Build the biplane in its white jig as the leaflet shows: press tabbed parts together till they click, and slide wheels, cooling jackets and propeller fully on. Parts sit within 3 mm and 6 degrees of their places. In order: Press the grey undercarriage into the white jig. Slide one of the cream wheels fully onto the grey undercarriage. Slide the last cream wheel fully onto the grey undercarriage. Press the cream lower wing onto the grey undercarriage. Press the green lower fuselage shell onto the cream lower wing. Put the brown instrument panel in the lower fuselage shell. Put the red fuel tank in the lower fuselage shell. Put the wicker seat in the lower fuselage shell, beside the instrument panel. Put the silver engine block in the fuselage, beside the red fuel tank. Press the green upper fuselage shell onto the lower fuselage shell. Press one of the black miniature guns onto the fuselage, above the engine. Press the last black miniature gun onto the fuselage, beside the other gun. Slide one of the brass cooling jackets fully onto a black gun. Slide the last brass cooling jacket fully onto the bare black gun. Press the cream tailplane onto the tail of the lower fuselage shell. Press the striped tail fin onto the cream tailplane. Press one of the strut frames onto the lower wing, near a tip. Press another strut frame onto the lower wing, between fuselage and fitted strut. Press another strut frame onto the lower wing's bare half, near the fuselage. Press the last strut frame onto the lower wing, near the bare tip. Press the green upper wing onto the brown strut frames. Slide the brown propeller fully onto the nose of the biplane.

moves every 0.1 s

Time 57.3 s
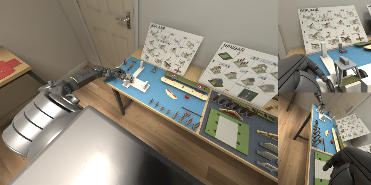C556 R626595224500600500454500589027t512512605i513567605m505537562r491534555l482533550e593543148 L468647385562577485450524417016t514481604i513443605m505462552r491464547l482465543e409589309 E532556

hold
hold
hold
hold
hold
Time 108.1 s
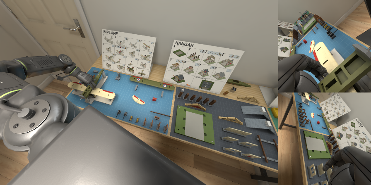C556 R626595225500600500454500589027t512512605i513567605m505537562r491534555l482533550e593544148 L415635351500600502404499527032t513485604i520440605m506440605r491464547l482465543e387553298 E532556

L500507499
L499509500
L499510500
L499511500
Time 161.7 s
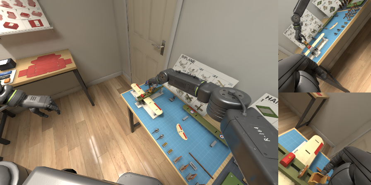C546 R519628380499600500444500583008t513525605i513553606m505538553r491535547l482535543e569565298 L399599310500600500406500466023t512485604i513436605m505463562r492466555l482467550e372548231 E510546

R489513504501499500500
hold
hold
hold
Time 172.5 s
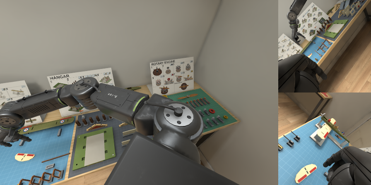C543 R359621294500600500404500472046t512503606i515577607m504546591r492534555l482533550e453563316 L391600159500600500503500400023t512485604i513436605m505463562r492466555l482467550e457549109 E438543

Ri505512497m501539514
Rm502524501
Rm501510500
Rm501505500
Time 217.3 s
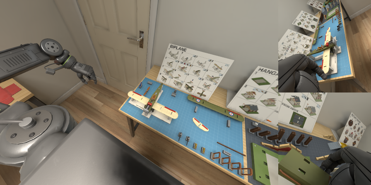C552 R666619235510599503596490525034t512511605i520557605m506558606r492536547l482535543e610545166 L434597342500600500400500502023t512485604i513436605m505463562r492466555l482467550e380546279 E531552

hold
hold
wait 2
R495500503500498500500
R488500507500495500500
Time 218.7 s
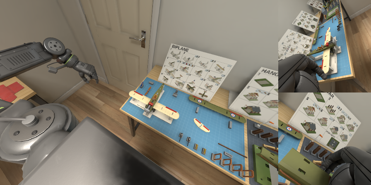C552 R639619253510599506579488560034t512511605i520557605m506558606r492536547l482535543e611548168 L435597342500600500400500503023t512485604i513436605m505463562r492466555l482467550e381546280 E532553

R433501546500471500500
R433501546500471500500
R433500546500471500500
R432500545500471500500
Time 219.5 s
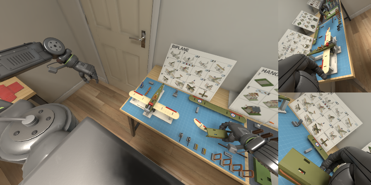C552 R593620285505599510523489597034t512511605i520557605m506558605r492536547l482535543e618567191 L435597342500600500400500503023t512485604i513436605m505463562r492466555l482467550e381546280 E532553

R433500546501471499500
R433500545501471499500
R433500545501471500500e491521567
R433500545500472500500e487515570
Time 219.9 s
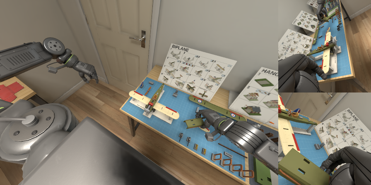C552 R571621300503599511491489599034t512511605i520557605m505558605r492536547l482535543e617577211 L435597342500600500400500503023t512485604i513436605m505463562r492466555l482467550e381546279 E532553

R433500545500472500500
R433500545500472499500
R434500545500471500500
R434500545501471500500
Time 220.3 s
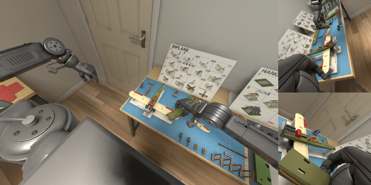C552 R552621313500599511465490593034t512511605i520557605m505558605r492536547l482535543e611580234 L435597342500600500400500503023t512485604i513436605m505463562r492466555l482467550e381546279 E532553

R434500545501471500500
R434500545501472500500
R438501542501474500500e455491560
R445504538501477500500
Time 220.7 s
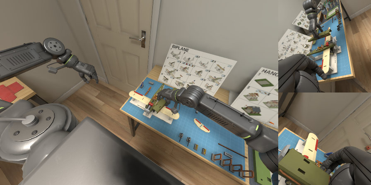C552 R528622329497599510434491574034t512511605i520557605m505558605r492536547l482535543e598579255 L435597342500600500400500503023t512485604i513436605m505463562r492466555l482467550e381546279 E532553

R462509527501484500500
R478513515501491500500
R492512506t499516497
hold
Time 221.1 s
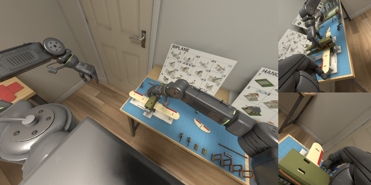C552 R519625336496599509424491564034t512511605i520557605m505558605r492536547l482535543e589579263 L435597342500600500400500503023t512485604i513436605m505463562r492466555l482467550e381546279 E532553

hold
R500500499
hold
hold
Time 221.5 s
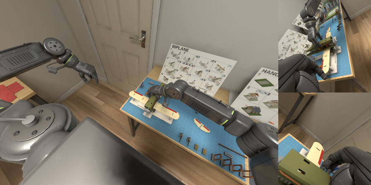C552 R518626336496599510424491564034t512511604i520556605m505558605r492536547l482535543e589579263 L435597342500600500400500503023t512485604i513436605m505463562r492466555l482467550e381546279 E532553

hold
hold
R502499498
hold
hold
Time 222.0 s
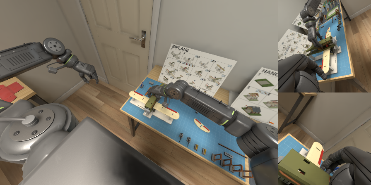C552 R519626336496599510424490564034t512511604i520556605m505558605r492536547l482535543e589579263 L435597342500600500400500503023t512485604i513436605m505463562r492466555l482467550e381546279 E532553

hold
R501502498499499501500
R501504498498498502500
R501507499498498502500
R501508499
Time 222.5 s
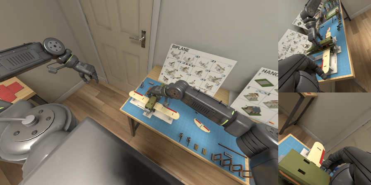C552 R519627336495599509423490563034t512511604i520556605m505558605r492536547l482535543e589580263 L435597342500600500400500503023t512485604i513436605m505463562r492466555l482467550e381546279 E532553

R500509498
R500508497
R500506498
R500503498
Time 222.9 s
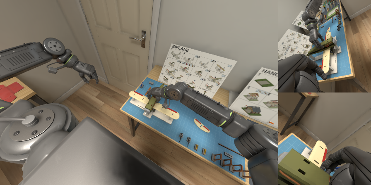C552 R519630336494600508423490563034t512511604i520556605m505558605r492536547l482535543e588581262 L435597342500600500400500503023t512485604i513436605m505463562r492466555l482467550e381546279 E532553

R500502499
R500502499
R500503499
R500504498
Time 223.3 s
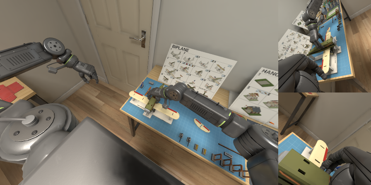C552 R519631336494600508423490563034t512511604i520556605m505558605r492536547l482535543e588582262 L435597342500600500400500503023t512485604i513436605m505463562r492466555l482467550e381546279 E532553

hold
hold
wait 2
Rt501520497i500494499m500489496
Rt503530493i499489497m499485493
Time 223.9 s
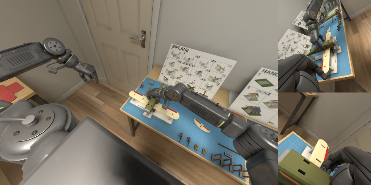C552 R519632336494600508423490563034t511511604i520556605m505558605r492536547l482535543e588582262 L435597342500600500400500503023t512485604i513436605m505463562r492466555l482467550e381546279 E532553

Rt503533491i499488496m499483492
Rt503533491i498487496m499482492
R500500499499500500500
R500501499
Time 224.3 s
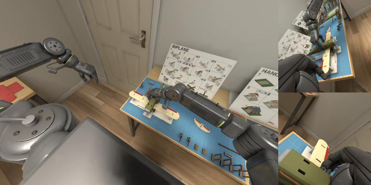C552 R519632336494600507423491563032t511512605i520556605m505558605r492536547l482535543e587582262 L435597342500600500400500503023t512485604i513436605m505463562r492466555l482467550e381546279 E532553

R501502499
R501502499
R501503499
R500504499
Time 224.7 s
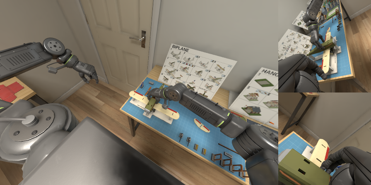C552 R519633336494600507423491563032t511512605i520556605m505558605r492536547l482535543e587582263 L435597342500600500400500503023t512485604i513436605m505463562r492466555l482467550e381546279 E532553

R501505499
R501506499
R501508499
R501509499
R501510499
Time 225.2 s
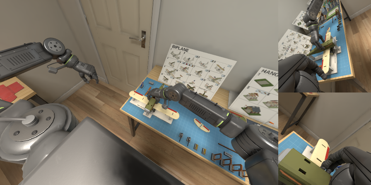C552 R519633337494600507423491563032t511512605i520556605m505558605r492536547l482535543e587583263 L435597342500600500400500503023t512485604i513436605m505463562r492466555l482467550e381546280 E532553

R501511499
Rt504533490i498486495m500484494
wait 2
R501507499
R501505499
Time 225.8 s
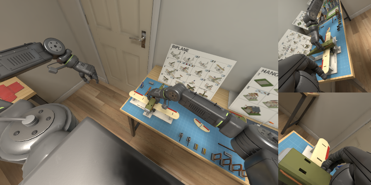C552 R519634337494600507423491563032t511512604i519556605m506557604r492536547l482535543e587583264 L435597342500600500400500503023t512485604i513436605m505463562r492466555l482467550e381546280 E532553

R501502499
R501500499
R501497498
R501496498
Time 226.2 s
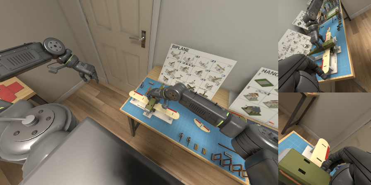C552 R519633336494600506423491563032t512512604i519556605m506558605r492536547l482535543e587583263 L435597342500600500400500503023t512485604i513436605m505463562r492466555l482467550e381546279 E532553

R501496498
hold
hold
hold
Lt500503501i500496501m500500504
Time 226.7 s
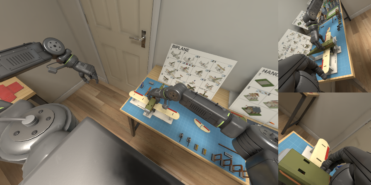C552 R519633336494600506423491563032t512512604i519556605m507558605r492536547l482535543e587582262 L435597342500600500400500503023t512485604i513436606m505463562r492466555l482467550e381546278 E532553

R500497499 Lt500510501i502489501m499498517
Lt500519500i505480500m499480535
Lt500521498i505482498m499454537
Lt501516498i503487498m501455524
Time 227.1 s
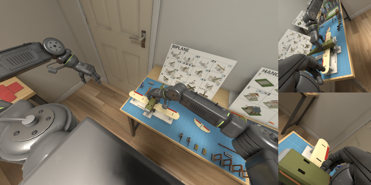C552 R519633336494600507423491563032t512512604i519556605m507558605r492536547l482535543e587582262 L435597342500600500400500503068t512505604i517415606m504434603r492466555l482467550e381546278 E532553

Li503495498m501466506
Li502496499m501485500
Lt500501500
Rt502525495i499489497m498487496 L501499498t500498501i501506501m500504500
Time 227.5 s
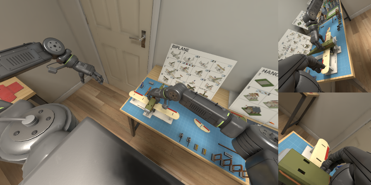C552 R519633336494600507423491563032t512512604i520556605m507558605r492536547l482535543e587583262 L435597342500600500400500503081t513511603i520411604m505411605r492466555l482467550e381546278 E532553

Rt500509499i500496499m499496499 L505501496t500492501i500512501m500511500
R500498498t500499500i500501500m501500500 L512503493500501500500t500488501i500513500m500512500
Rt500499500m501501500 L525508488500503500500t499488500i500511500m500512500
R501498498t500499500i499502500m501502500 L538513482500505500500t499488500i500512500m500512500
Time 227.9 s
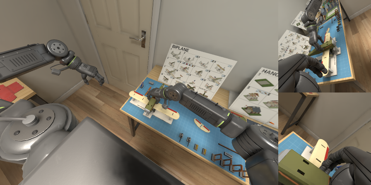C552 R519632336494600507423491563037t512509604i520558605m507559606r492536547l482535543e587582262 L440599340500600500400500504059t513497604i520427605m505426605r492466555l482467550e381546279 E532553

R501493498t500499500i500502500m500502500 L552518477500507500500t500487500i500513500m500512500
R501485498t501496499i500507500m500507499r500499501l500499501 L562521472500508500500t500486500i500512500m500512500
R502474497t501495500i500512500m499510499r500499504l500500502 L569523470500508499500t500488500i500512500m500512500
R507467492500501500500t501498500i500510500r500499503l500499503e513482500 L571523468500508499500t500490500i500505500m500505500
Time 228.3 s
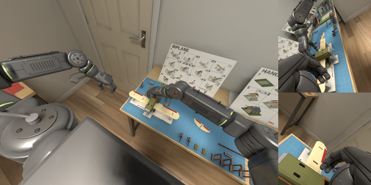C552 R519627336494600507423491563050t512505604i520567605m506568605r492535550l482535544e588581263 L459606332499600499401499513028t512482605i520443605m505441605r492466555l482467550e383546287 E532553

R520467479499502500500t500501500r500499506l501498503e527482487 L572524467500508499500t500495500i500504500m500505500
R534473464499504500500t500503500l500498504e540483472 L573524466500509499500t500497500i500502500m500504500
R546480451499505500500l500499503e547488457 L574524466501509499500t500498499m500502499
R552484444498505500500m499500500r500500502l500500503 L574523466501509499500t501486496i499508498m500506497r500500499l501500499
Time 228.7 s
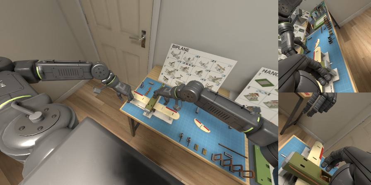C552 R527619327494600507425491566050t513507604i520570605m506570605r492534554l482533548e599575255 L479613323499600499402499521021t512478604i520445605m505445605r492466555l482467550e391551304 E532553

R555486441498505499500 L573523466501509499500t500498500i500502500m500502500r500500501l501500500
R556487440498505499500 L573524467500509499500t501491498i500505499m500505499r500500499l500500499e561528557
R556488440498506499500 L572524467500509498500t500505502i501496501m500498502r500500501l500500501e569528552
R556488440498506499500 L573524467500508499500
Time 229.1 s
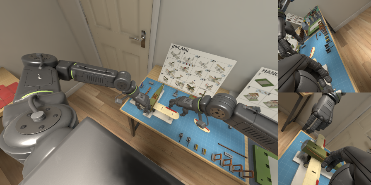C552 R545615309495600506429492570050t513508604i520570605m505570605r492534555l482533550e613572235 L502621314499600499405499531009t513470603i520449605m505448604r492466555l482467549e409559322 E532553

R556487440497506499500 L573524467501508499500m500497501
R556487439497505499500 L573525467501508499500
R555487440497505499500 L573524468501509499500
R555487440498505499500 L572524468501509499500
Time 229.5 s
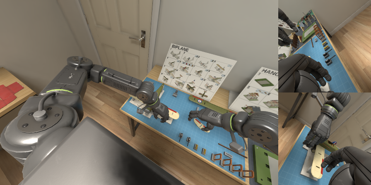C552 R565610288497600505434495575050t513508604i520570605m505570605r492534555l482533550e620565209 L528630303499600499409499541018t513476605i520446605m505446605r492466556l482467550e435569333 E532553

R555488440498506499500 L572524468501508499500e584526503
R555487440498506499500 L571524468501508499500e582523496
R555487440498506500500 L565522471500507499500e574519490
R555487441498506500500 L557519475500507499500
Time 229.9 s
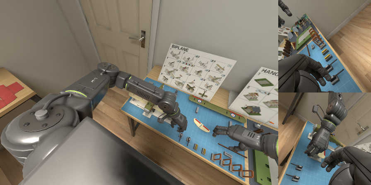C552 R583606269498600503439496579050t513508604i520570605m505570605r492534555l482533550e617555182 L550638293499600499413499549018t513476605i520446605m505446605r492466556l482467550e461577334 E532553

R555487441498506499500 L542514481
R555487441498506499500e467475442 L529510487501503498500
R555486441498506499500 L515505493
R554486441498506499500 L507502497501501499500
